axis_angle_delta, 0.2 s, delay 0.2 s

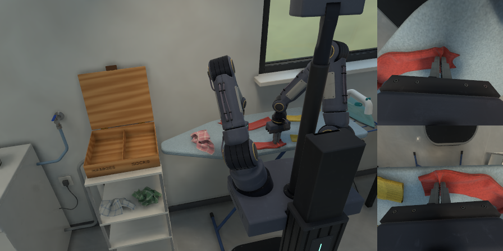R 339 -101 898, 0 0 -100, -5 100 0, 3. L 408 91 898, 0 0 -100, 70 72 0, 3. Base. Camera -711 504 1745, 84 -12 -53, -19 -98 -7

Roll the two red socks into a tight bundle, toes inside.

right position: 1.1 0.2 4.0; rotation: 0.14 0.20 0.97 1.3; gripper: 0.0
left position: 0.8 -0.7 4.0; rotation: 0.51 -0.14 0.85 0.9; gripper: 0.0
base: 0.0 0.0 0.0
